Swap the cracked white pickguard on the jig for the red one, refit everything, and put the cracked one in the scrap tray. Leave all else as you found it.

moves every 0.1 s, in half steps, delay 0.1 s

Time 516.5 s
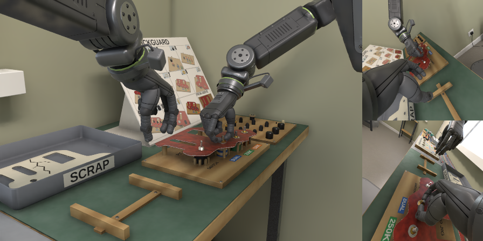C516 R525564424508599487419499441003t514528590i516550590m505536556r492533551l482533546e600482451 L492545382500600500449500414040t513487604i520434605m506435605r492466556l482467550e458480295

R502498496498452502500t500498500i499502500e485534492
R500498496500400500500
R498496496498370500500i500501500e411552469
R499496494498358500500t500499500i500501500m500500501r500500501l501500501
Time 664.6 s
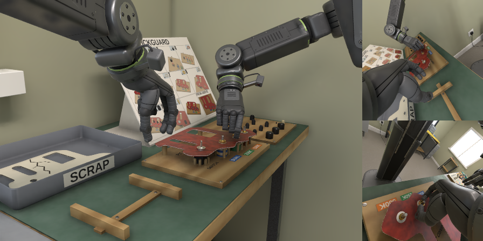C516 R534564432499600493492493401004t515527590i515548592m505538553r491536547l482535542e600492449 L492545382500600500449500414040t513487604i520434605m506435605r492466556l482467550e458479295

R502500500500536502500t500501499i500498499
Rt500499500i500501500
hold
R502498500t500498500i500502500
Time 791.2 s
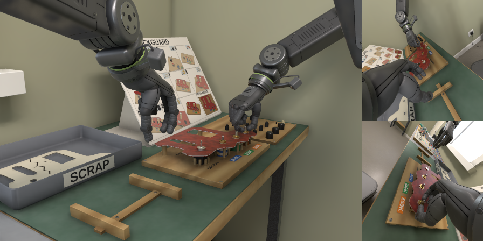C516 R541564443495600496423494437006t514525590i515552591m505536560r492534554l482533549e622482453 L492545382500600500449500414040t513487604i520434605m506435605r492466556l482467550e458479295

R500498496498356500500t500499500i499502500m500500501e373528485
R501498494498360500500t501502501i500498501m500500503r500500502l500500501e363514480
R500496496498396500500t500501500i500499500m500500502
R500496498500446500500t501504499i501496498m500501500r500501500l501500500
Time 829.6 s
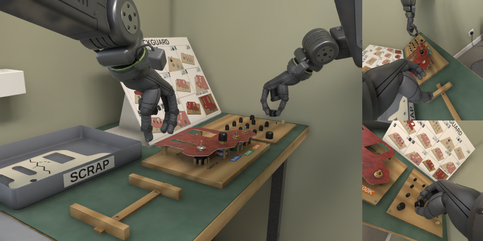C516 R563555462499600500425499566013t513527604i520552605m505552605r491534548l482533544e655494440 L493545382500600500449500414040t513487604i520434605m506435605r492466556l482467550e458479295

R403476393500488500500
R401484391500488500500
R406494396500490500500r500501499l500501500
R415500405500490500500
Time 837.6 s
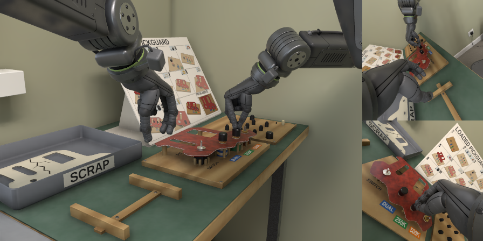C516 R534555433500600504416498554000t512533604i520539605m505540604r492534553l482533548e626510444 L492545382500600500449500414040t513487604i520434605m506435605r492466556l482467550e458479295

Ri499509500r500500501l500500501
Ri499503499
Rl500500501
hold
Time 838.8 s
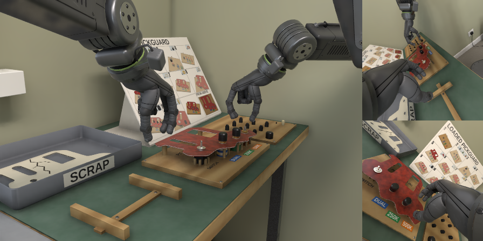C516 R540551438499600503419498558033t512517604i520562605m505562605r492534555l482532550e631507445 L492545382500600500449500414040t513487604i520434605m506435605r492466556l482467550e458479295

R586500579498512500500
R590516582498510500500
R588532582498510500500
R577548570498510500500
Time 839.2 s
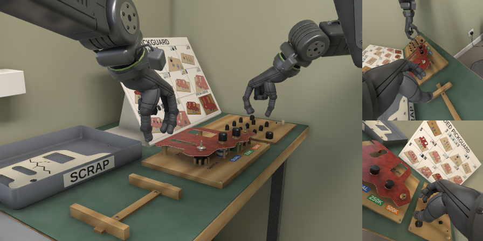C516 R551551448500600502422499563033t512517604i520562605m505562605r492534555l482532550e644500443 L492545382500600500449500414040t513487604i520434605m506435605r492466556l482467550e458479295

R562562557498510500500
R542566537498510500500
R526562521
R511550509500506500500
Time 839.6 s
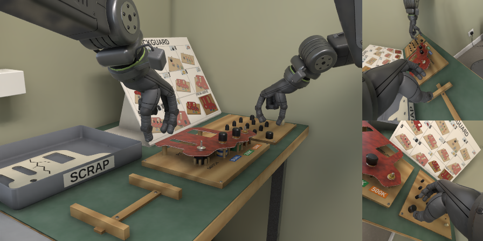C516 R562561458500600500426500567033t512517604i520562605m505562605r492534555l482532550e653498440 L492545382500600500449500414040t513487604i520434605m506435605r492466556l482467550e458479295

R504538502
R502526500
R502518498
hold
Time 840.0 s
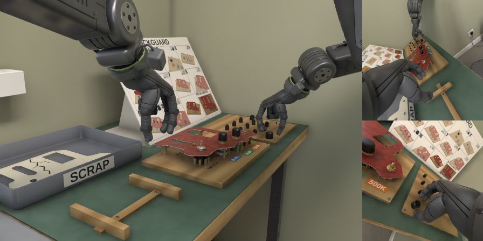C516 R562567459500600500427500568033t512517604i520562605m505562605r492534555l482532550e652501439 L492545382500600500449500414040t513487604i520434605m506435605r492466556l482467550e458479295

hold
hold
hold
R498500496t500503500i500498500m500497500
R495500491i500499500m500498500
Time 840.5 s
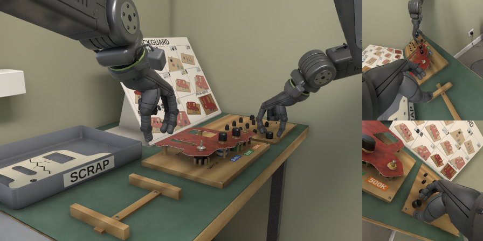C516 R562568459500600500427500569033t512517604i520562605m505562605r492534555l482532550e652501439 L492545382500600500449500414040t513487604i520434605m506435605r492466556l482467550e458479295

R495502491t501508499i500497500m500496499r500500499l501501498
R497502494t501500500i500500501m500499500r500500501l501500500
R500504496t500504499i500498499m500497499r499500500l500500499
R502504498t500498501i500498500m500500501r500500501l500500501
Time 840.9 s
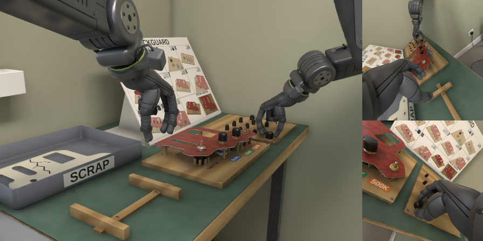C516 R562568458500600500427500569026t513521604i520560606m505559605r492534555l483533550e651502439 L492545382500600500449500414040t513487604i520434605m506435605r492466556l482467550e458479295

R502504498
Rm500501500
hold
Rt500504500i500497500m500496500
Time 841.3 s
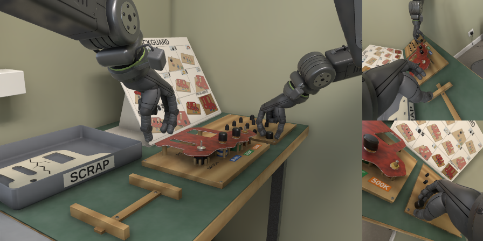C516 R562569458500600500427500569026t513520605i520558605m505558605r492534556l482533550e651502439 L492545382500600500449500414040t513487604i520434605m506435605r492466556l482467550e458479295

Rt500506500i500495500m500495500
Rt500506500i500494500m500495500
Rt500506500i500494500m500495500
Rt500506500i500494500m500495500
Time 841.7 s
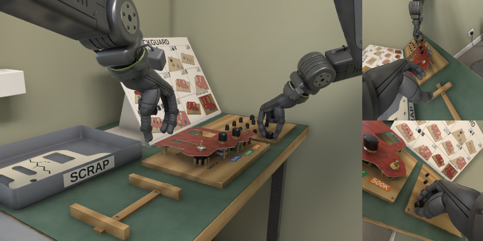C516 R562569458500600500427500569016t513525605i520553606m505554605r492534556l482533550e651502439 L492545382500600500449500414040t513487604i520434605m506435605r492466556l482467550e458479295

Rt500502499i500498499m500499499
Rt500507497i499497498m500498498r500500499l500500499
Rt501512496i499495498m500496498r500500497l500500498
Rt501514495i499494498m500495498
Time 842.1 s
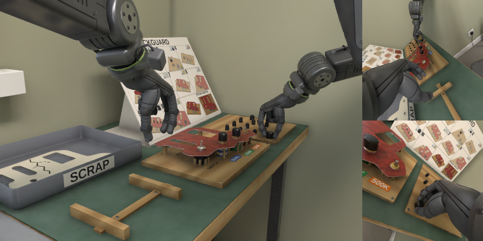C516 R562569458500600500427500569014t513525605i520552605m505552605r492534556l482533550e651502439 L492545382500600500449500414040t513487604i520434605m506435605r492466556l482467550e458479295

R500494498t502513496l501500498
R500490498t502512497i499493498m500494498r500500498l501500498
R500482498r500500498
R502476498r499500498l500500498
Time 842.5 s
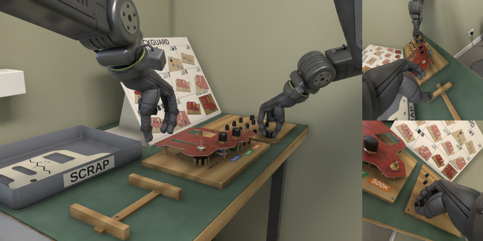C516 R562568458500600500427500569012t513527604i521552605m506552605r492534552l483533547e651502439 L492545382500600500449500414040t513487604i520434605m506435605r492466556l482467550e458479295

R502466498e503480506
R500458498i498493498r500500498l500500498
R497446494500498500500
R487434487500496500500
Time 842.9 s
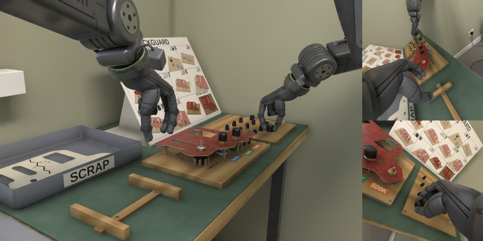C516 R562563458500600500427500569012t513527605i520552605m506552605r492534550l482533545e652500440 L492545382500600500449500414040t513487604i520434605m506435605r492466556l482467550e458479295

R463430468500494500500r500501498l500501499
R439434449500494500500
R420450435500492500500
R415470431500492500500
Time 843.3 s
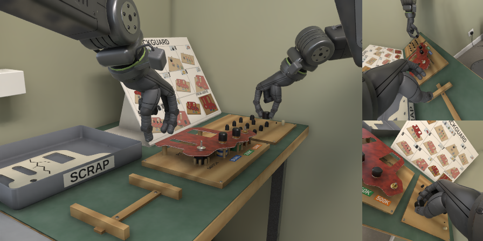C516 R556553454500600500425500567012t513527605i520552605m506552605r492535548l482534544e650498442 L493545382500600500449500414040t513487604i520434605m506435605r492466556l482467550e458479295

R422490436500492500500t502512496r499501499l500501499e420532518
R435506447500492500500
R458516463
R474522475500494502500
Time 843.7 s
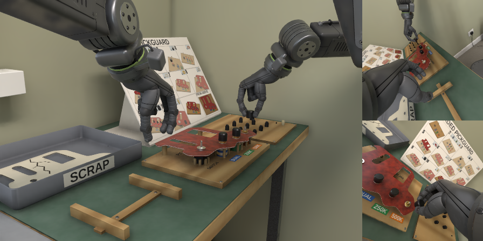C516 R544552444500600500423500563012t513527604i520552606m506552605r491535547l482535543e638503444 L492545382500600500449500414040t513487604i520434605m506435605r492466556l482467550e458479295

R489520487
R497516494
R500510498
R500504498500500500500
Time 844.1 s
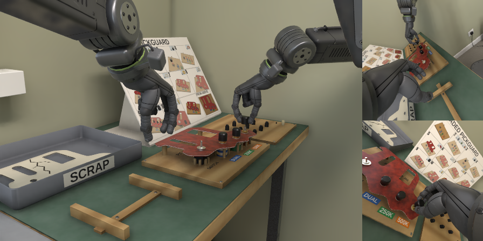C516 R542555442499600500421500562012t513527604i520552606m506552605r491535547l482535543e635506444 L492545382500600500449500414040t513487604i520434605m506435605r492466556l482467550e458479295

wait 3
R502500500
hold
R504502502
R504502502
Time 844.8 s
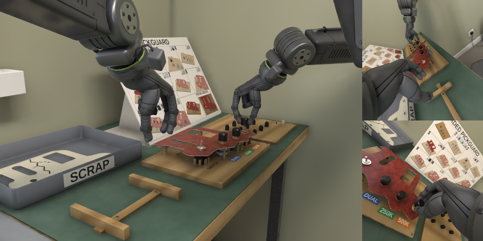C516 R541555442500600500421500562012t513527604i520552606m506552605r491535547l482535543e634506444 L492545382500600500449500414040t513487604i520434605m506435605r492466556l482467550e458479295

R504504502
R504506502
R504508502
R504510502
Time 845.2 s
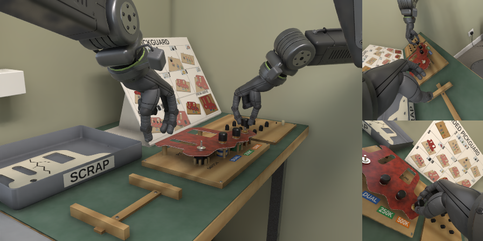C516 R542556443500600500421500562012t513527604i520552606m506552605r491535547l482535543e635506444 L492545382500600500449500414040t513487604i520434605m506435605r492466556l482467550e458479295

R504512500
R502512500
R502510498
hold
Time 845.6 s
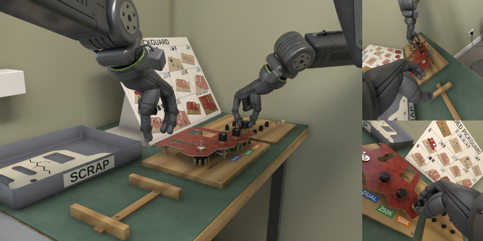C516 R542558443500600500421500562012t513527604i520552606m506552605r491535547l482535543e635507444 L492545382500600500449500414040t513487604i520434605m506435605r492466556l482467550e458479295

hold
hold
hold
Rt500506499i499496499m500497499
Rt500499500i500499500m500499500
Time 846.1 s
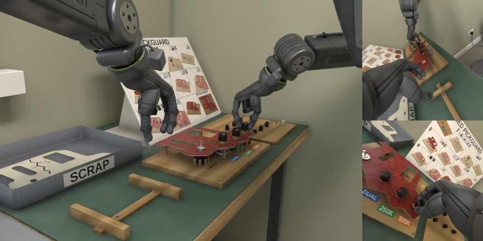C516 R542559443500600500421500562012t513527604i520552606m506552605r491535547l482535543e635507443 L492545382500600500449500414040t513487604i520434605m506435605r492466556l482467550e458479295

Ri500501500m500501500
Rt500499500i500502500m500502500
Rt500499500i500503500m500503500
Rt500498500i500503500m500503500
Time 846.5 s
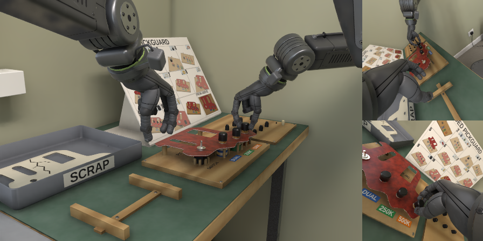C516 R542559443500600500421500562016t513525605i520554606m506554605r491535547l482535543e635507443 L492545382500600500449500414040t513487604i520434605m506435605r492466556l482467550e458479295

Rt500494500i500505500m500506500r500500502l500499502
Rt500495500m500504500r500499503l501498503
Rr501498504l500498504
Rr500499505
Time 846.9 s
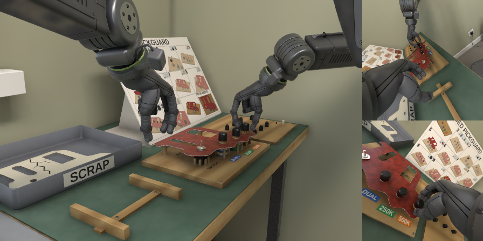C516 R542559443500600500421500562024t513522605i520558606m506558605r491535548l482534544e635507443 L492545382500600500449500414040t513487604i520434605m506435605r492466556l482467550e458479295

hold
Rr500501503l501500501
R502496500r500500502l501500501
R502490500l501500501
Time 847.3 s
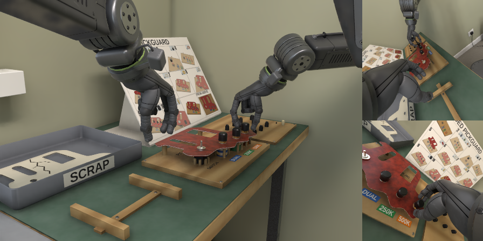C516 R542559443500600500421500562027t513520605i520559606m506559605r492534554l482533548e635507443 L492545382500600500449500414040t513487604i520434605m506435605r492466556l482467550e458479295

R502482500l500500501
R502476498l500500502
R500476498
R498480498
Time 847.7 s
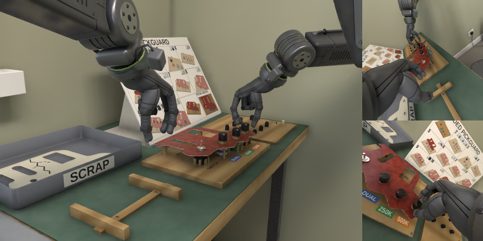C516 R542556443500600500421500562027t513520605i520559606m506559605r492534555l482533549e635506444 L492545382500600500449500414040t513487604i520434605m506435605r492466556l482467550e458479295

R498486498
hold
hold
hold
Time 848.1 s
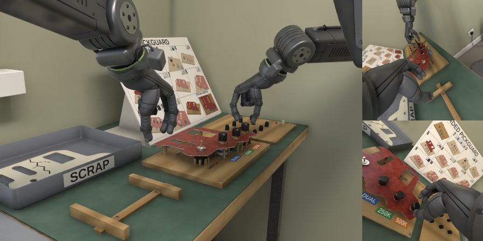C516 R542554443500600500421500562027t513519605i520559606m506559605r492534555l482533550e635506444 L492545382500600500449500414040t513487604i520434605m506435605r492466556l482467550e458479295

Rt500506500i500493500m500494500
hold
Rt500506500i499493500m500494500
Rt500505500i499493500m500494500
Rt499505500i500493500m500494500
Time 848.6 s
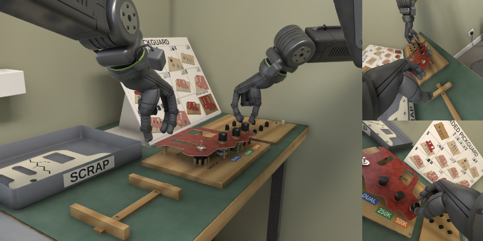C516 R542554443500600500421500562015t513525605i520553606m506554606r492534555l482533550e635506444 L492545382500600500449500414040t513487604i520434605m506435605r492466556l482467550e458479295

Rt499505499i500493499m500494499
Rt500506499i500493499m500494499
Rt500505500m500494500
R502500498
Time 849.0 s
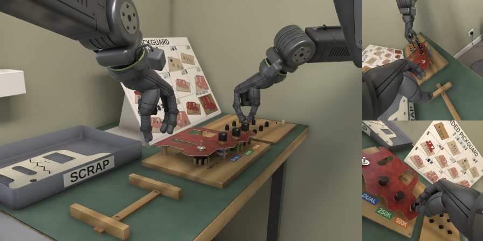C516 R542554443500600500421500562003t512530604i520545606m506547605r492534555l482533550e635506444 L492545382500600500449500414040t513487604i520434605m506435605r492466556l482467550e458479295

R502504498t500504500
R502510498t500504499i499497499m499497499
R502514500t501513494i498493497m499493496r500500499l500500498
R502516500t502515494i498492497m499492496r500500497l501500498
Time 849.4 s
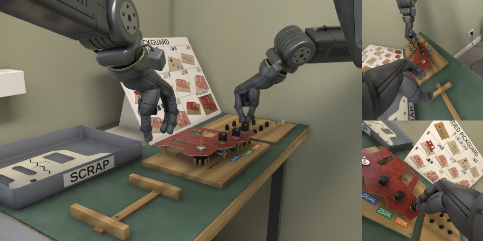C516 R542555443500600500421500562000t513534605i520542605m506543606r492534555l482533550e635506444 L492545382500600500449500414040t513487604i520434605m506435605r492466556l482467550e458479295

R502520500t501509497i499495498m500496498
R502522500t501507498l501501498
R502524500m499498499r500501499l500501499
R502524502
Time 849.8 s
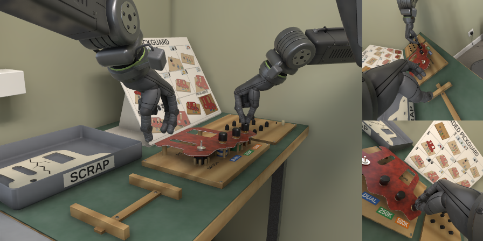C516 R541555443499600500421499562000t512534605i520541605m506539604r492534553l483533548e635506444 L493545381500600500449500414040t513487604i520434605m506435605r492466556l482467550e458479295

hold
R504516502
R504506502
R504496502t502507498i499499500m501500500
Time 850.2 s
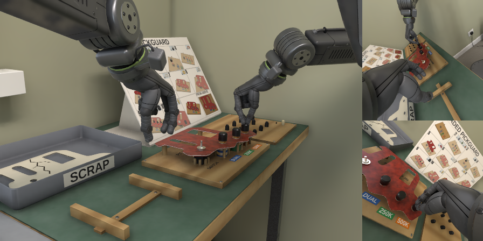C516 R541556443499600500421499562000t511534605i520540605m505540604r492535552l482534547e634506444 L493545381500600500449500414040t513487604i520434605m506435605r492466556l482467550e458479295

R504488502t501500499i500505501m501506501r500500501l500500501
R504482502t501492500i501511501m501513501r500499503
Rt500489500i500510500m501514501l500500501
Ri500510499m500510500r500500502l500500501
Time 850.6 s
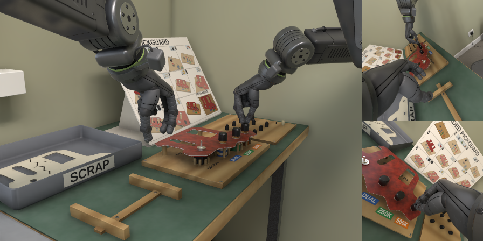C516 R541555443500600500421500562000t513533604i520544606m506546605r492534553l482534548e635506444 L492545382500600500449500414040t513487604i520434605m506435605r492466556l482467550e458479295

Ri500508499m499505500r500500501l500500501
Ri500505500
hold
hold
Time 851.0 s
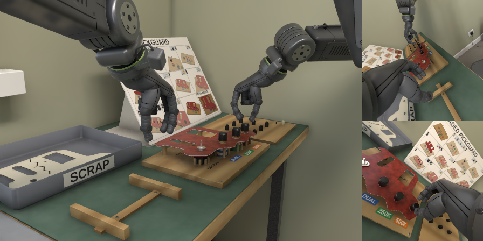C516 R542553443500600500421500562019t513523604i520555605m505556605r492534555l482534549e635506444 L492545382500600500449500414040t513487604i520434605m506435605r492466556l482467550e458479295

R508496505i500501500
R515492514500502500500
R525488527
R536486540500504500500
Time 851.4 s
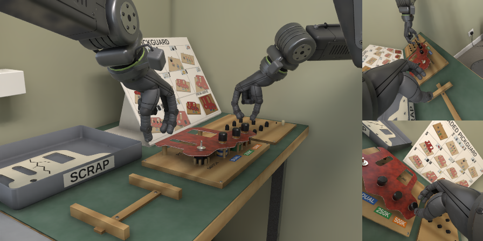C516 R542553444500600500422500562020t513523604i520556605m505556605r492534555l482534549e636505444 L492545382500600500449500414040t513487604i520434605m506435605r492466556l482467550e458479295

R552486560500504500500e550460499
R566486577500504500500
R581488593500504500500
R590492604500504500500
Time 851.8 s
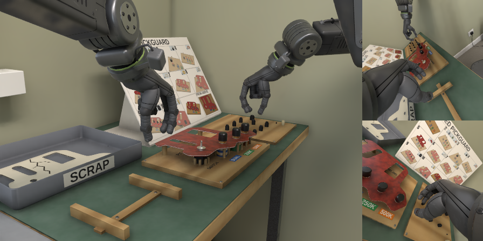C516 R550551453500600500423500564021t513523604i520556605m505556605r492534555l482534549e642500444 L492545382500600500449500414040t513487604i520434605m506435605r492466556l482467550e458479295

R595500612500506500500
R597506615
R597518615502506500500
R595528612
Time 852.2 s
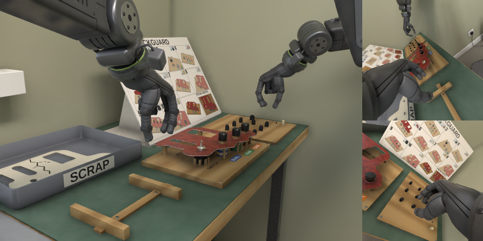C516 R562551468500600499424500565021t513523604i520556605m505556605r492534555l482534549e654493442 L492545382500600500449500414040t513487604i520434605m506435605r492466556l482467550e458479295

R588542602502506500500
R575554586
R556560564
R538560542502504500500
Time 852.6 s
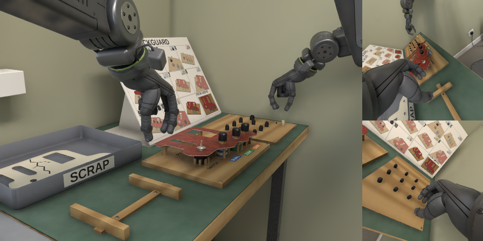C516 R576557485500600500426500567021t513523604i520556605m505556605r492534555l482534549e659490439 L493545382500600500449500414040t513487604i520434605m506435605r492466556l482467550e458479295

R520552522
R509542509
R504530500
R500520498
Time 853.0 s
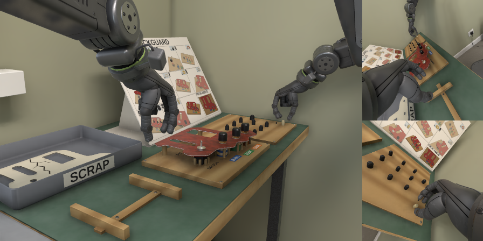C516 R580566491499600500427499568021t513523604i520556605m505556605r492534555l482534549e657493439 L493545382500600500449500414040t513487604i520434605m506435605r492466556l482467550e458479295

R500512498
R500504498500500500500
hold
hold
